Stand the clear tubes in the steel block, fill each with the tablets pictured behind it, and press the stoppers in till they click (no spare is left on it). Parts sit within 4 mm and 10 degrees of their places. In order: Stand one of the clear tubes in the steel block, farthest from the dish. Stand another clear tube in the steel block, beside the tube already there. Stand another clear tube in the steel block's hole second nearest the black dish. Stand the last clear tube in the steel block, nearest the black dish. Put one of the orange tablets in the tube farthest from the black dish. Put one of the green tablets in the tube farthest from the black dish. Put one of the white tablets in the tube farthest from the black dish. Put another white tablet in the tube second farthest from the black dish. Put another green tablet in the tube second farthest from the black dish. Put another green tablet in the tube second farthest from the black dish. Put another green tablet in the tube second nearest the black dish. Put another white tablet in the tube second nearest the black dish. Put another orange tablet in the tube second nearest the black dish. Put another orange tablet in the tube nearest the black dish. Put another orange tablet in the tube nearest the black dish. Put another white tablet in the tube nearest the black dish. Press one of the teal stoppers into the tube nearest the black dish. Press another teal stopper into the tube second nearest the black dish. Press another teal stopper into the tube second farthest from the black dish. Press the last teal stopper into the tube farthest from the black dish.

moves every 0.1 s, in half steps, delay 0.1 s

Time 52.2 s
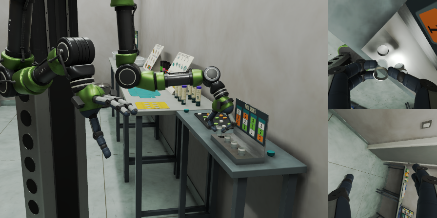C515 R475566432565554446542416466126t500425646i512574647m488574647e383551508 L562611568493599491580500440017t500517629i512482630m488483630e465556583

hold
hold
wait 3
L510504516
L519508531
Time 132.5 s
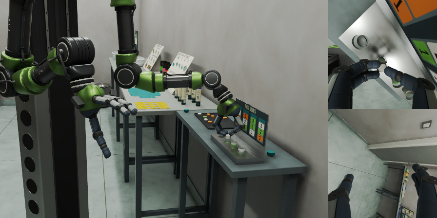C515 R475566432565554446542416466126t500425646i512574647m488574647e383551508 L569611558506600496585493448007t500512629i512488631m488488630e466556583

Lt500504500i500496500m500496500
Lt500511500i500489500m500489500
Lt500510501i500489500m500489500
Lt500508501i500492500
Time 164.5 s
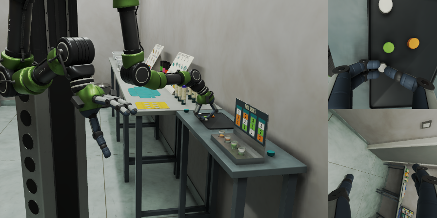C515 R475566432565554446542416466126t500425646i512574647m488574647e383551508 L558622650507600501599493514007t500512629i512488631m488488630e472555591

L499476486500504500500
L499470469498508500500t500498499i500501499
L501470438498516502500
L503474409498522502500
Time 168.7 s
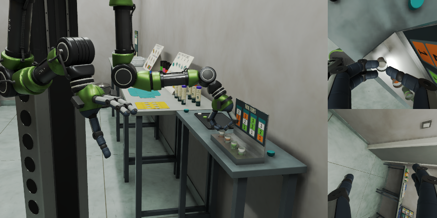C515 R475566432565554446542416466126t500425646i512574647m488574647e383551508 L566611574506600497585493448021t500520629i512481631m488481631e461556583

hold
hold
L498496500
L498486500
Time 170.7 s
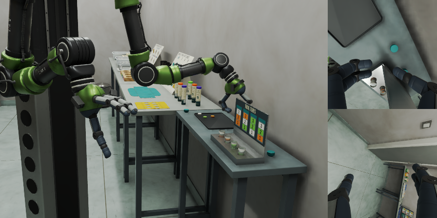C515 R475566432565554446542416466126t500425646i512574647m488574647e383551508 L588601597508599492586490451040t500529629i512472631m488472631e485553589

L567568489502506491500
L541556491
L517544494501502494500
L503526495
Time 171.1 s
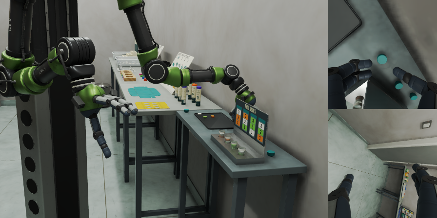C515 R475566432565554446542416466126t500425646i512574647m488574647e383550508 L597612596511599493585487448040t500529629i512472631m488472631e492551590

hold
L498502498
hold
hold
hold
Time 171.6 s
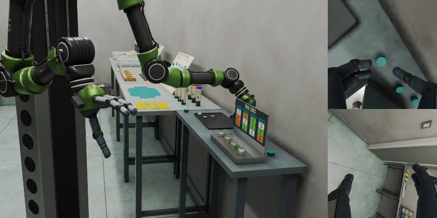C515 R475566432565554446542416466126t500425646i512574647m488574647e383550508 L597614596511599493584487448040t500529629i512472631m488472631e492551590

hold
L498520498t500495500i500506499m500505499
L496538499
L498544498t500495500i500505500m500505500
L498530500t500495500i500505500m500505500
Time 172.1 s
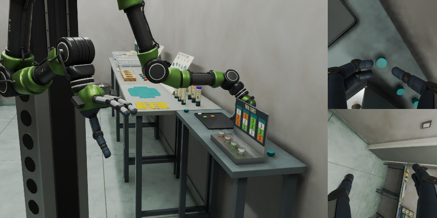C515 R475566432565554446542416466126t500425646i512574647m488574647e383550508 L597618596511599493584487448032t500525629i512477630m488476630e493551590

L498514500t500495500i500505500m500505500
L498504500t500495500i500505500m500505500
L498500500500500500500t500495500i500505500m500505500
Lt500495500i500505500m500505500
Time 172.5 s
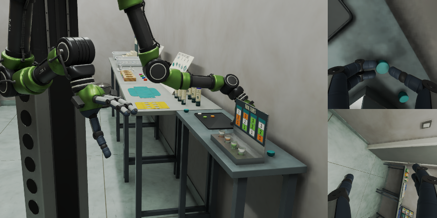C515 R475566432565554446542416466126t500425646i512574647m488574647e383550508 L597621596511599493584487448020t500519629i512482631m488481630e493550590

Lt500495500i500505500m500505500
Lt500499500i500501500m500501500
Lt500495497i500503498m500504498
L498498500t500490494i500507496m500507496
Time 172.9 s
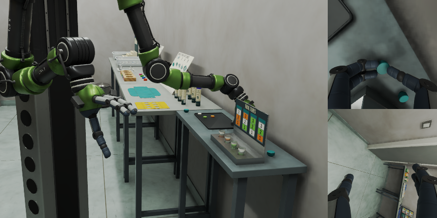C515 R475566432565554446542416466126t500425646i512574647m488574647e383551508 L597620596511599493584487448016t500517630i512484631m488483631e494550590

L498492500t500487492i500510495m500510495
L496480501
L487466505500498502500
L469458509499496504500
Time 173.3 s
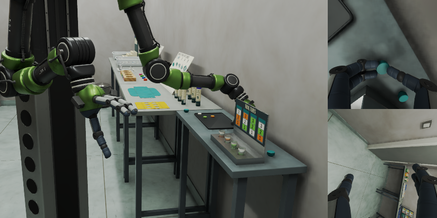C515 R475566432565554446542416466126t500425646i512574647m488574647e383551508 L597619596511599493584487448016t500517630i512484631m488483631e493551590

L438456516500490508500
L408456520500486508500
L385458517499484506500
L373458509498486500500
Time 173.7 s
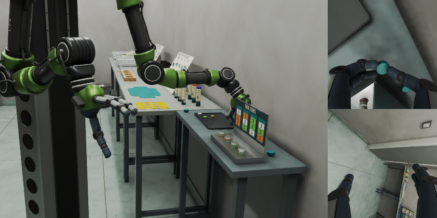C515 R475566432565554446542416466126t500425646i512574647m488574647e383550508 L587612599508599493588490453016t500517630i512484631m488483631e481554588

L376464502497492497500
L384472494497496495500
L403478470497502497500
L426480440497506497500
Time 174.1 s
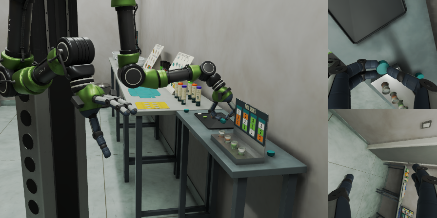C515 R475566432565554446542416466126t500425646i512574647m488574647e383551508 L567606599510599492590487458016t500517630i512484631m488483631e461556582

L461480404502510498500
L491482383504512499500
L511484383504512499500
L517488400502512500500
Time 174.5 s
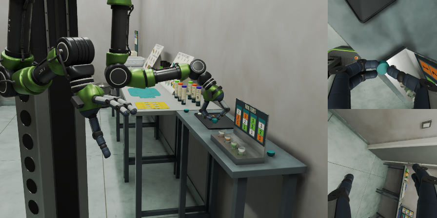C515 R475566432565554446542416466126t500425646i512574647m488574647e383551508 L560603583511599493587487453016t500517630i512484631m488483631e454555582

L515496427
L510504453500506500500
L505506474
hold
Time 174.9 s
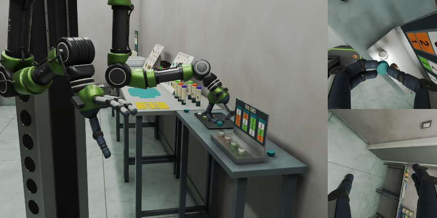C515 R475566432565554446542416466126t500425646i512574647m488574647e383551508 L563603571511599493585487449016t500517630i512484631m488483631e456555583

hold
hold
hold
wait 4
L505508513
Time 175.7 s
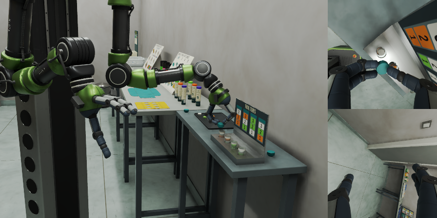C515 R475566432565554446542416466126t500425646i512574647m488574647e383551508 L563603570511599493585487448016t500517630i512484631m488483631e456555583

L511518524500502498500
L514524528
L513524522
L506518511
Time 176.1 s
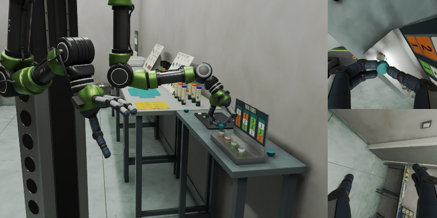C515 R475566432565554446542416466126t500425646i512574647m488574647e383551508 L565606574511599493584487448016t500517630i512484631m488483631e458556583

L501516506
L498512502
L498514500
L498516500
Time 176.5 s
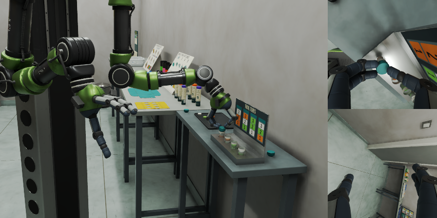C515 R475566432565554446542416466126t500425646i512574647m488574647e383551508 L566609574511599493584487448016t500517630i512484631m488483631e458556583

L498522500
L496530501m500511494
L496536501
L496536501
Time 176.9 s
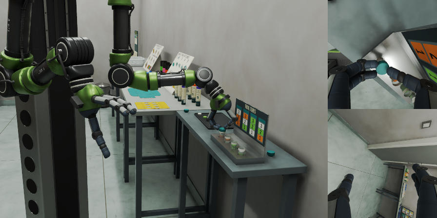C515 R474566432565554446541416466126t500425646i512574647m488574647e383550508 L566610574513599493584485448017t500517628i512483631m488483630e458555583

hold
hold
L496532501
L496518501
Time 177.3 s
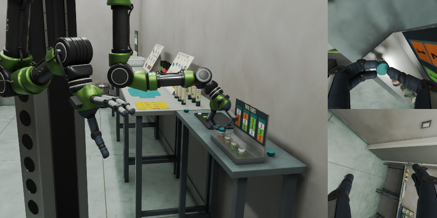C515 R474566432565554446541416466126t500425646i512574647m488574647e383550508 L566610574514599493584484448017t500517627i512483630m488483630e458555583

L496504501
L496496501
L498488500
L496488501
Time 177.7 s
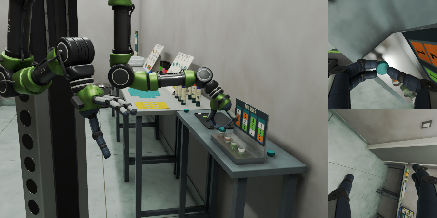C515 R475567432565554446542416466126t500425646i512574647m488574647e383551508 L566610574512599493584486448016t500517628i512484631m488483631e458556583

hold
hold
L498496500
hold
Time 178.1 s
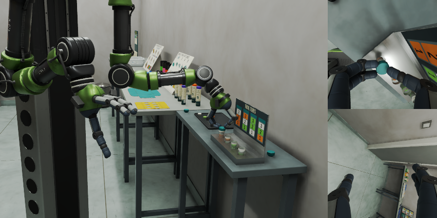C515 R475566432565554446542416466126t500425646i512574647m488574647e383551507 L566609574512599493584486448016t500517629i512484631m488483631e458556583

L498498500
hold
hold
L498504500
L498510500
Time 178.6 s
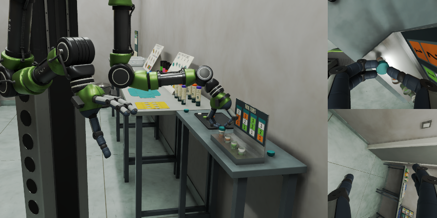C515 R475566432565554446542416466126t500425646i512574647m488574647e383551508 L566609574512599493584486448016t500517629i512484631m488483631e458556583

L498510500
L498508500
L498502500
hold
hold
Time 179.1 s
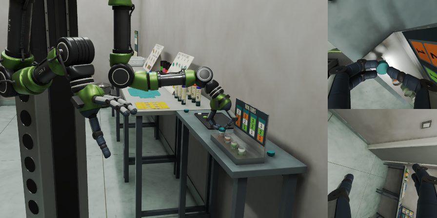C515 R475566432565554446542416466126t500425646i512574647m488574647e383551508 L566610574512599493584486447016t500517629i512484631m488483631e458556583

L498498500t500493497i500506498m500505498
L498492500t500500499i500501500m500501500
L498480500t500502500i500498500m500498500
L498468502t500503500i500497500m500497500
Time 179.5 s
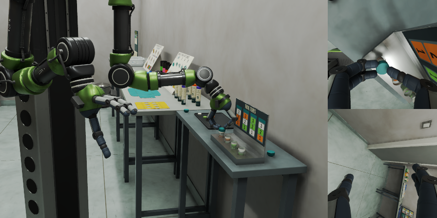C515 R475566432565554446542416466126t500425646i512574647m488574647e383551508 L566609574511599493584487448017t500518628i512484631m488483631e458556583

L495462507500502500500t500505501i500494500m500495500
L492464518500506500500t500510501i500489500m500490500
L485480546498516498500i500491499
L480498578495528497500t500506500
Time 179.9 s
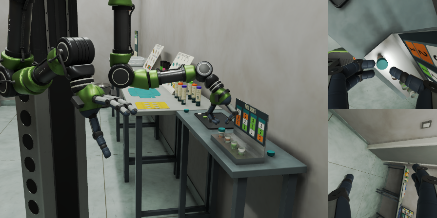C515 R475566432565554446542416466126t500425646i512574647m488574647e383551508 L565603577511599492582486445035t500526629i512474631m488474631e458556583

L483512608493536495500
L492516623493542495500
L515514624491542498500
L539512614492542500500
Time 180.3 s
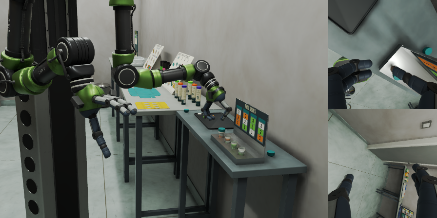C515 R475566432565554446542416466126t500425646i512574647m488574647e383551508 L563606596511598485567482429039t500529629i512472631m488472631e465556584

L569508583492542502500
L588506548497542503500
L599504503499542504500
L599504466503544505500
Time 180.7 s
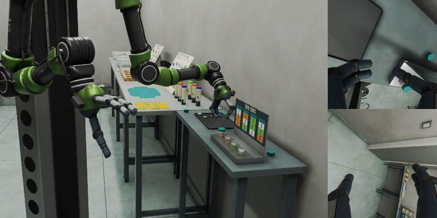C515 R475566432565554446542416466126t500425646i512574647m488574647e383551508 L576607606506598480548480415039t500529629i512472631m488472631e487552595

L591506437503546505500
L579506421505546503500
L562508409502546502500
L549508397503546497500
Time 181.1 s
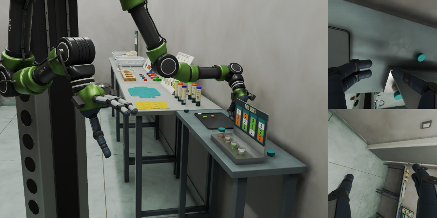C515 R475566432565554446542416466126t500425646i512574647m488574647e383551508 L591609595497598481524483405039t500529629i512472631m488472631e506544597

L538506383505546495500
L532504374507544492500
L523504380504538491500
L517506398504530491500
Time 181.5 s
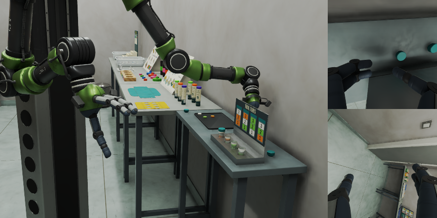C515 R475566432565554446542416466126t500425646i512574647m488574647e383550508 L597610575496599485498485401039t500529629i512472631m488472631e516539590

L511512428502520491500
L505518456
L502516479501504496500
L498508492500502498500
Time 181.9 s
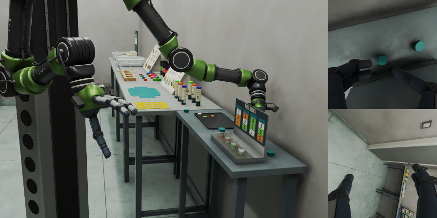C515 R475566432565554446542416466126t500425646i512574647m488574647e383550508 L599613565498599487489487402039t500529629i512472631m488472631e519538586

L498502498
hold
hold
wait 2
L498518500t500495500i500505500m500506499
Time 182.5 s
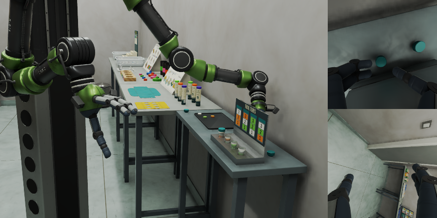C515 R475566432565554446542416466126t500425646i512574647m488574647e383550508 L599614565499599487488487402039t500529629i512472631m488472631e519537586

L500538500
L500542500t500495500i500505500
L500530500t500495500i500505500m500505500
L498514500t500495500i500505500m500505500
